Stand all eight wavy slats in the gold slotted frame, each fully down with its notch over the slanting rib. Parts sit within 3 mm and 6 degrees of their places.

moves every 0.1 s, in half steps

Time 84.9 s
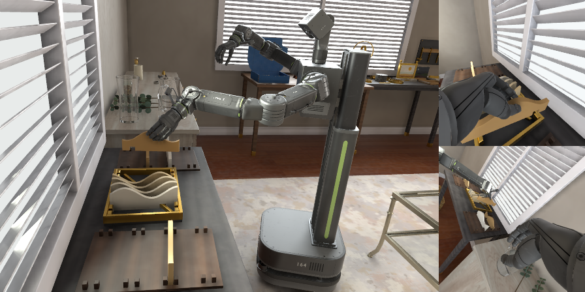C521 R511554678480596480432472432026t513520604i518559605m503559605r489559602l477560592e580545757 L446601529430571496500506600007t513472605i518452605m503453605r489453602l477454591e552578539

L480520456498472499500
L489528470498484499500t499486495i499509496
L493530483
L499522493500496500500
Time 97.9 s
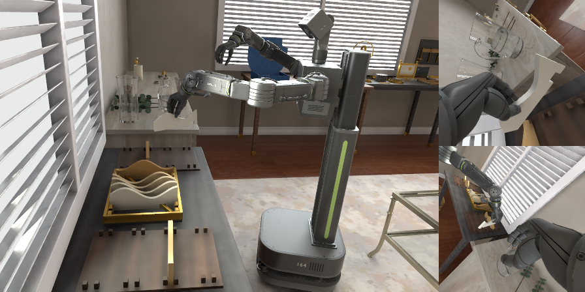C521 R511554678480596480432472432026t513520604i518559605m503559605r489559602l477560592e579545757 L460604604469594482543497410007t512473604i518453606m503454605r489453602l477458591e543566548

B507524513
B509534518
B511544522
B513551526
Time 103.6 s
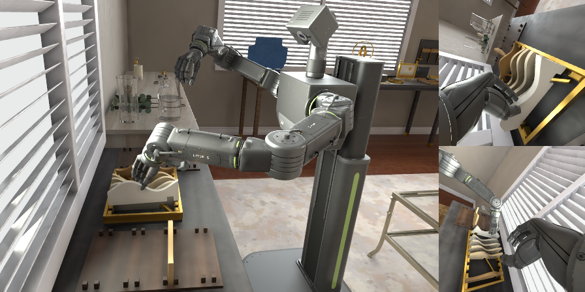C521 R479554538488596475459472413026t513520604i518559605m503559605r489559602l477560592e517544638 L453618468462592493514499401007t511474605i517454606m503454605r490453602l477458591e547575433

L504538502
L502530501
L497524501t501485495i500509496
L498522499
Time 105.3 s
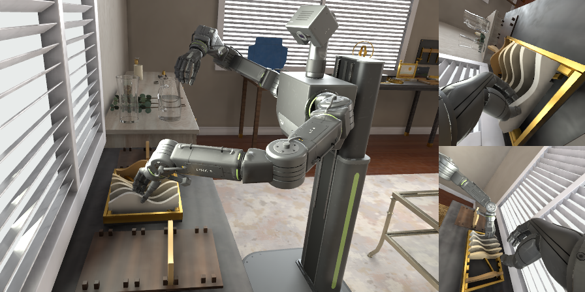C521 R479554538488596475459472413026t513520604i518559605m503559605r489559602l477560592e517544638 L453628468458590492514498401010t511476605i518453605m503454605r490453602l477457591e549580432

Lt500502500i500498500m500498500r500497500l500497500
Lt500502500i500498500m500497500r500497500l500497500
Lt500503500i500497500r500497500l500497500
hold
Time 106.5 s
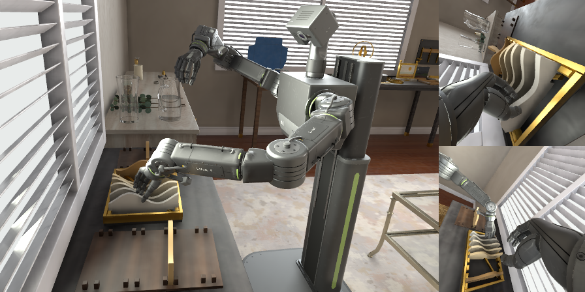C521 R479554538488596475460472413026t513520604i518559605m503559605r489559602l477560592e517544638 L454627468458590492514498401016t512475605i518447605m503447605r490447602l477445591e549580432

hold
L505486498
L505468498500498500500t500502500i500497500m501497500r500497500l500498500e476484517
L506452496499490502500t500505500i500494500m501494500r500494500l500495500
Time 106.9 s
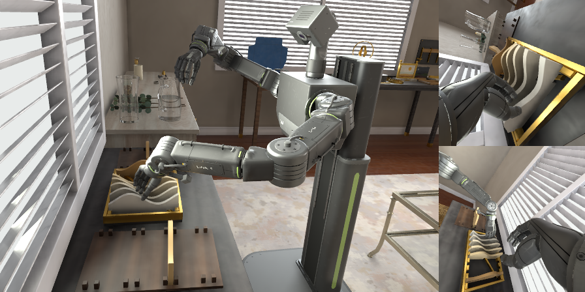C521 R479554538488596475459472413026t513520604i518559605m503559605r489559602l477560592e517544638 L454625468458590492515498401018t512476605i518446605m503446605r490446602l477444591e549579432

L507442495499480502500
L513444488497468501500m500497500
L518450478496458503500
L524460470496454503500t501500500
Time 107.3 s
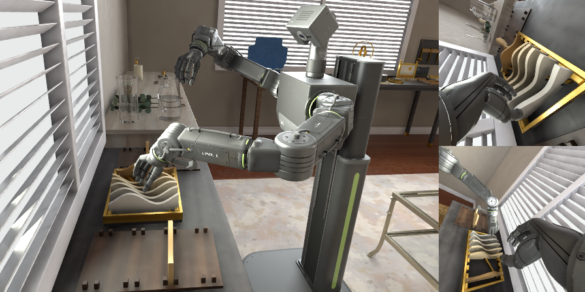C521 R479554538488596475460472413026t513520604i518559605m503559605r489559602l477560592e517544638 L455617466459590485528497404026t512480605i518441605m504442605r490441602l477440591e552573429

L528468463498452504500
L530476459498450504500
L532484455498450504500e517478488
L531488453498450504500
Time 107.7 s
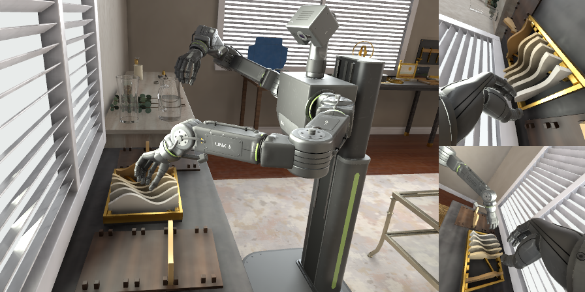C521 R479554538488596475460472413026t513520604i518559605m503559605r489559602l477560592e517544638 L459612459463589473553497415026t513480605i518441605m503442605r490441602l477440591e559569424

L531492453498450504500
L531494453498450504500
L531496453496450503500
L533500452496450503500
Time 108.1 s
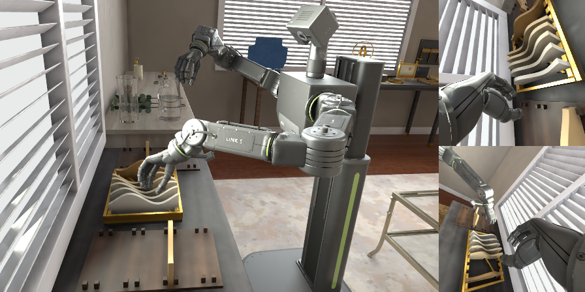C521 R479554538488596475460472413026t513520604i518559605m503559605r489559602l477560592e517544638 L464611450471588461576497435026t513480605i518441605m503442605r490441602l477440591e564567421

L531502453496450503500
L532502451496450503500
L532502451496450503500
L532502451496450503500
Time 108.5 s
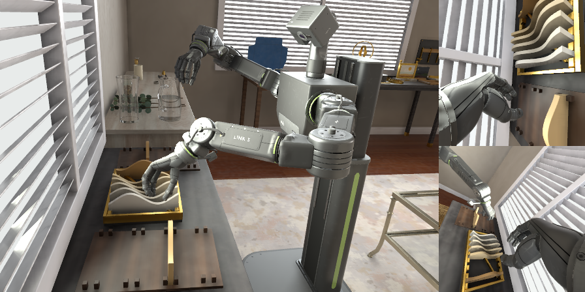C521 R479554538488596475460472413026t513520604i518559605m503559605r489559602l477560592e517544638 L468611443480587454589497455026t513480605i518441605m503442605r490441602l477440591e568567420

L532504451498450504500
L530504450498450504500
L530506450496450503500
L529508452496450503500
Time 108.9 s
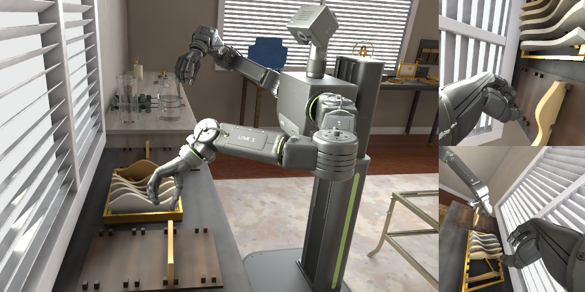C521 R479554538488596475460472413026t513520604i518559605m503559605r489559602l477560592e517544638 L473611434494586449599498485026t513480605i518441605m503442605r490441602l477440591e570568419

L528510454496454503500e472500511
L524510461496460503500
L521512468496466503500
L515512479497474501500
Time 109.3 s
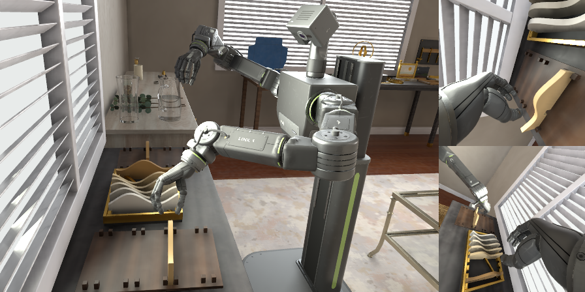C521 R479554538488596475460472413026t513520604i518559605m503559605r489559602l477560592e517544638 L477613428504585447600500507026t513480605i518441605m503442605r490441602l477440591e570568419

L511512488497482501500
L507508495500490500500
L504506497
L503502499500498500500
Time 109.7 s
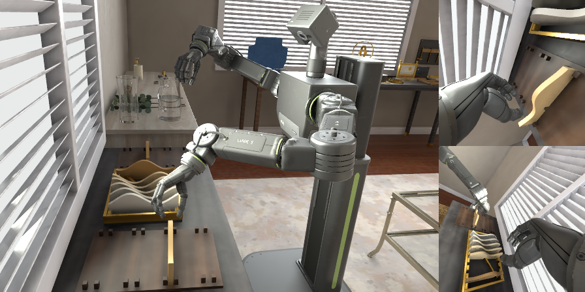C521 R479554538488596475459472413026t513520604i518559605m503559605r489559602l477560592e517544638 L478614426507585448599500513026t513480605i518441605m503442605r490441602l477440591e569569419

hold
hold
hold
L504516500
L503532499
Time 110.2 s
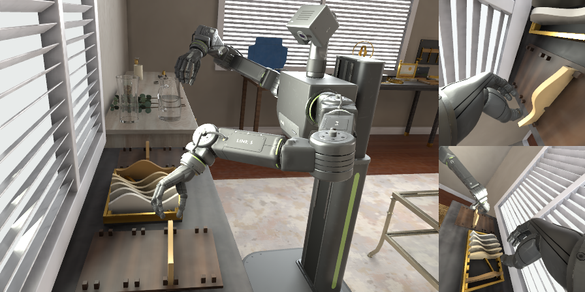C521 R479554538488596475460472413026t513520604i518559605m503559605r489559602l477560592e517544638 L478615426507585447599500513026t513480605i518441605m503442605r490441602l477440591e569569419

L503558499
L500572500
L502574501
L502566501t500496500i499502500m500503500r500502500l500503500
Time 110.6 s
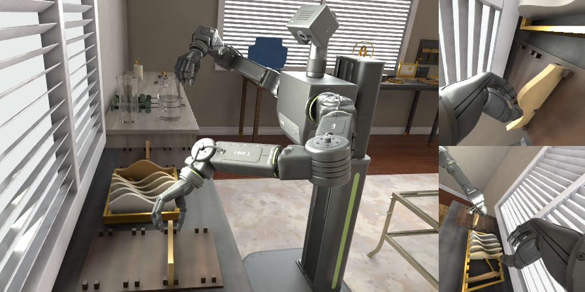C521 R479554538488596475459472413026t513520604i518559605m503559605r489559602l477560592e517544638 L477624426507585447599500513026t513480605i518441605m503442605r490441602l477440591e568572420

L504548500t500494500i499504500m500505500r500504500l500505500
L504534500t500494500i500504500m500505500
L504520500t500494500i500505500m500505500r500504500l500505500
Lt500494500i500505500m500505500r500504500l500504500
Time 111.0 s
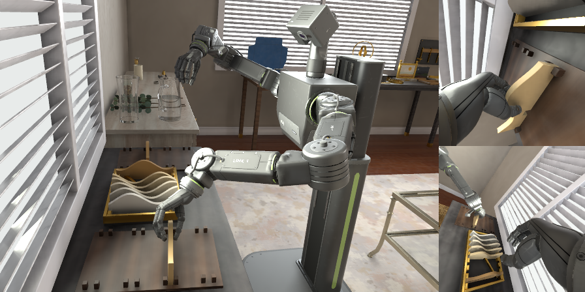C521 R479554538488596475460472413026t513520604i518559605m503559605r489559602l477560592e517544638 L477630426507585447599500513014t513473605i518446605m503448605r490446602l477446592e568574421

Lt500495500i500505500m500505500r500504500l500504500
Lt500494500i500505500m500505500r500504500l500504500
Lt500499499i500505500m500500499r500504500l500504500
Lt500494498i500501499m500502499r500506500l500506500
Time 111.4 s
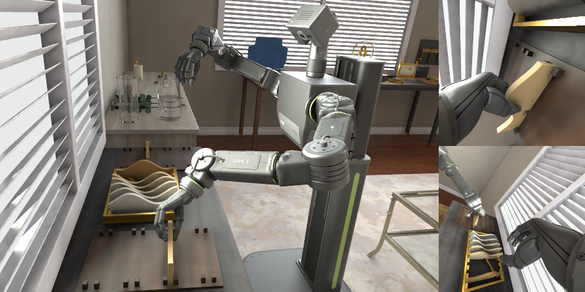C521 R479554538488596475460472413026t513520604i518559605m503559605r489559602l477560592e517544638 L477631426507585447599500513010t513472605i518450606m503450606r490451602l477451592e568575421

Lt501488496i500504498m500503498r500506500
Lt501483494i500506497m500505498
L504492502t502482494i499508498m500506498
L504476502
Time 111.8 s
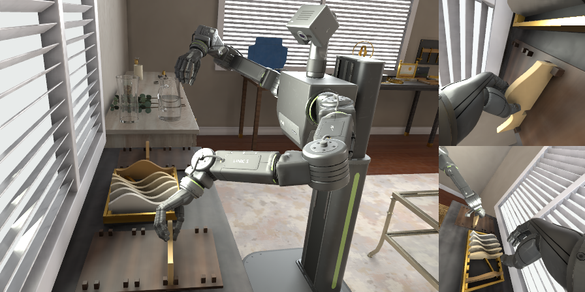C521 R479554538488596475459472413026t513520604i518559605m503559605r489559602l477560592e517544638 L477630426507585447599500513008t513470605i518450605m503450606r489454603l477454592e568575421

L504452502500508500500r500503499
L504426500500518500500i500508497e499470497
L504408506500532500500t501484494
L501396516501542498500
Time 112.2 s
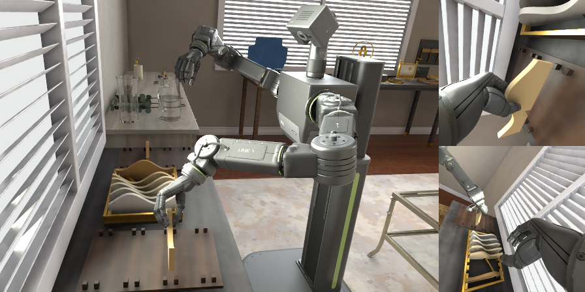C521 R479554538488596475459472413026t513520604i518559605m503559605r489559602l477560592e517544638 L477621426503585447600500505007t514470605i518449606m503450606r489455602l477455592e571571419

L494400538501548498500
L485412560501552498500
L479432581501552498500
L472452596501554498500
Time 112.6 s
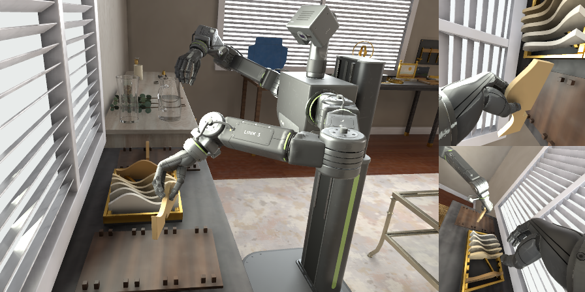C521 R479554538488596475460472413026t513520604i518559605m503559605r489559602l477560592e517544638 L474605436488585449597498475007t514469605i518449606m503450606r489456602l477455592e573566418

L470470604501552498500
L467484609501554498500e431488530
L468492612501552498500
L468498612501554498500
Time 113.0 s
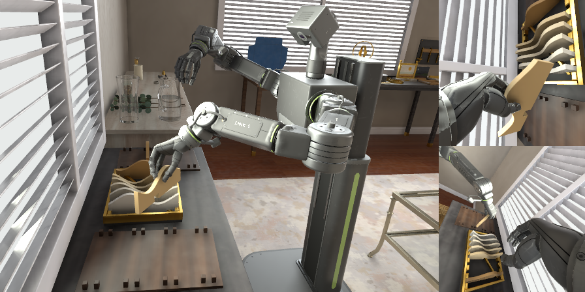C521 R479554538488596475459472413026t513520604i518559605m503559605r489559602l477560592e517544638 L469602451476585453587497451007t514469605i518449606m503450606r489456602l477455592e566564420

L468500612501552498500
L468500612501554498500t499485494r500501500
L468502612501552498500
L466502611501554498500
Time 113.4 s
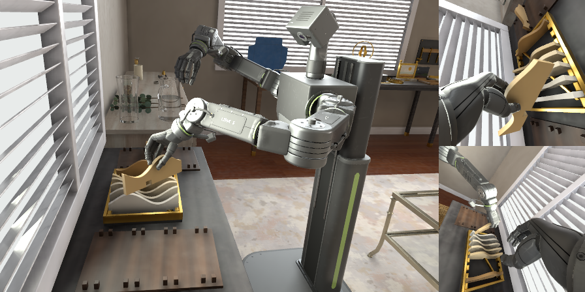C521 R479554538488596475459472413026t513520604i518559605m503559605r489559602l477560592e517544638 L462602471464586463567496426007t513469605i518449606m503450606r489457602l477455592e557564425

L468502612501552498500
L468500612501554498500
L468500612501552498500e418504568
L466502611501554498500e416510576
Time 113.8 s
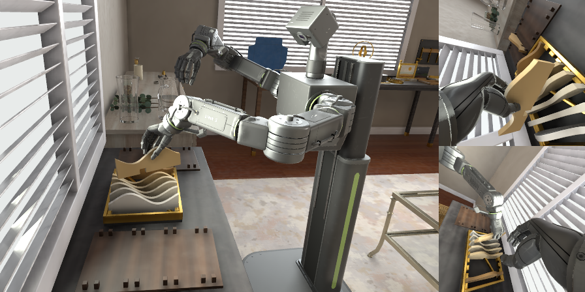C521 R479554538488596475459472413026t513520604i518559605m503559605r489559602l477560592e517544638 L456602489456586475542495410007t513469605i518449606m503450606r489457602l477455592e547565432

L467504609501552498500e416512581
L469506605501552498500e420518587
L474514595503544499500
L479526577502534501500
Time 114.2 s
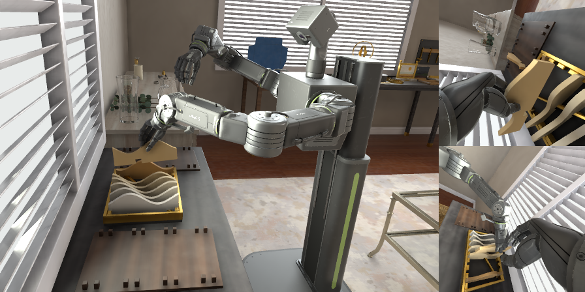C521 R479554538488596475459472413026t513520604i518559605m503559605r489559602l477560592e517544638 L450604506453587488517496401007t513469605i518449606m503450606r489457602l477455592e537566443

L489534553500522500500
L495536527
L502530510500504500500
hold
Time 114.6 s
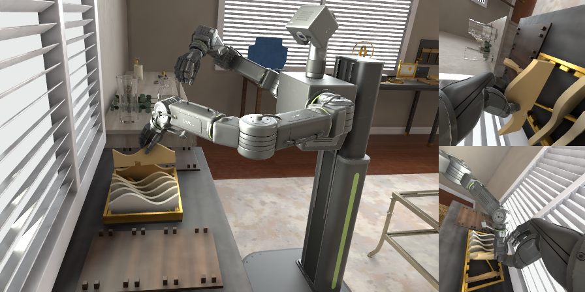C521 R479554538488596475460472413026t513520604i518559605m503559605r489559602l477560592e517544638 L448609511452587491509495401007t513469605i518450606m503450606r489457602l477455592e533569448

Lt499486495i499510496
hold
hold
hold
hold
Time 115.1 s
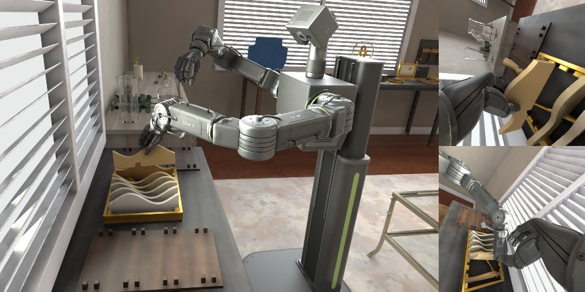C521 R479554538488596475459472413026t513520604i518559605m503559605r489559602l477560592e517544638 L448610511452587492510496401007t512470605i517450605m503450606r489457602l477455592e533570448

L507514495505498503500
L509530491511498505500
L510546489512498506500
L510552489510498507500
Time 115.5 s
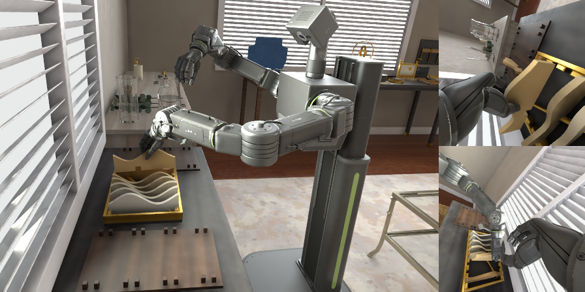C521 R479554538488596475460472413026t513520604i518559605m503559605r489559602l477560592e517544638 L448614510450587496510501401007t512470605i517450605m503450606r489457602l477455592e534573446

L508552493
L508550497
L507544499
L504538500
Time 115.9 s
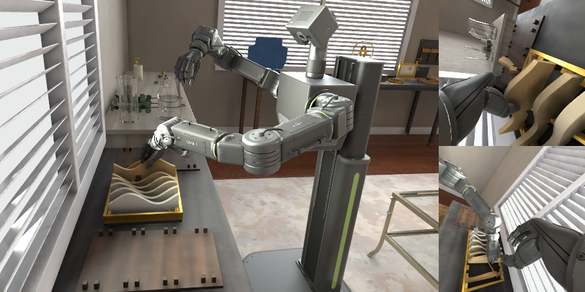C521 R479554538488596475459472413026t513520604i518559605m503559605r489559602l477560592e517544638 L449621509449586497511503401007t512470605i517450605m503450606r489457602l477455592e536578445

L503532499
L498524499
L498522499
L500522500499500502500e485510526
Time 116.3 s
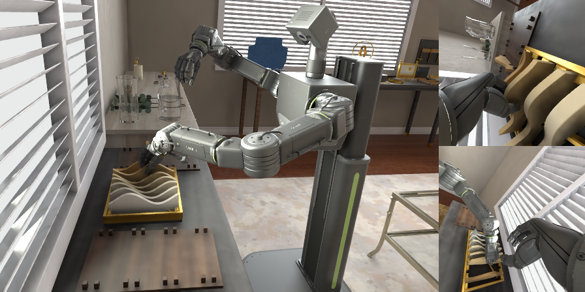C521 R479554538488596475459472413026t513520604i518559605m503559605r489559602l477560592e517544638 L448626509449586497511503401007t512470605i517450605m503450606r489457602l477455592e536581446

L509526500499500506500e491514518
L515526501497500510500t500486495i500509497m501507497
L513522500497500510500
hold
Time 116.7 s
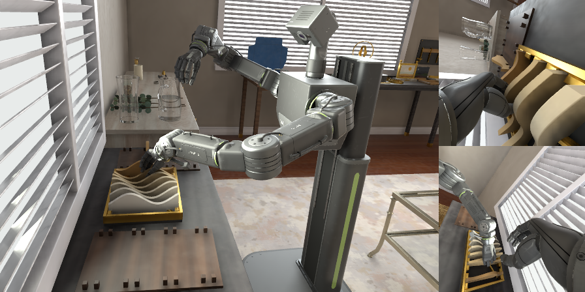C521 R479554538488596475460472413026t513520604i518559605m503559605r489559602l477560592e517544638 L449630509446584496511502401007t513470605i517450605m503450606r489457602l477455592e536582445

hold
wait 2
L506500501t500493498i500505499m500503499
L506498501t501500500i500501500m500501500
Lt500501500i500499500m500499500r500499500l500499500
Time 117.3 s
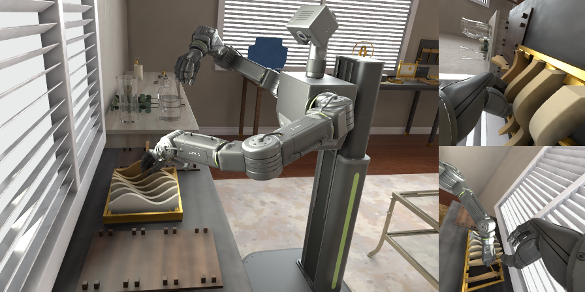C521 R479554538488596475459472413026t513520604i518559605m503559605r489559602l477560592e517544638 L449630509445583496510502401009t513471605i517449606m504450606r489457602l477455592e537582445

L506498501t500501500i500498500m500498500r500498500l500498500
Lt500501500i500497500m500497500r500497500l500497500
Lt500502500i500497500m500497500r500496500l500496500
Lt500507499i500495499m500495499r500489500l500491500
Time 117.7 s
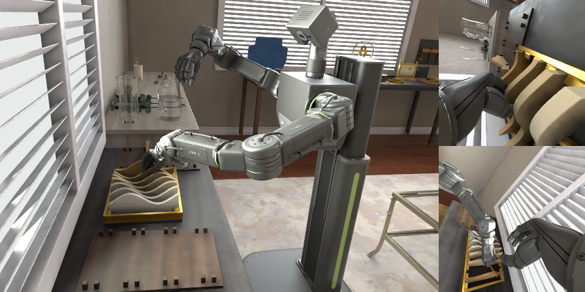C521 R479554538488596475459472413026t513520604i518559605m503559605r489559602l477560592e517544638 L449629509445583496510502401013t513473605i517447606m503447606r489455602l477452591e537582445

Lt500506499i500497499r500489500l499491500
R498502504498502499500 L505494498i500498500l500493500
R487502513498506495500 L505480498t500505500m500499500l500496500
R467508530494514490500 L506458496t500508500i500498500m500498500r500496501l500496500
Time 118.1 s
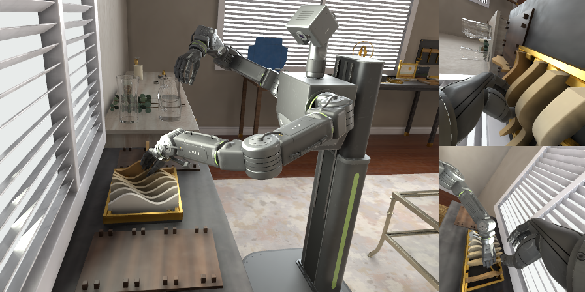C521 R478555539489596474459472413026t513520604i518559605m503559605r489559602l477560592e518544638 L449629509445583496510502401020t512476604i518443605m503443605r489444602l477443592e537581445

R444520552491522482500 L507426499t501508501i500498500
R425534569487530478500 L517402502t500503501
R416552578484534474500 L535388506t500499500r500499500e496448494
R416566578483536471500 L554396509t500498500
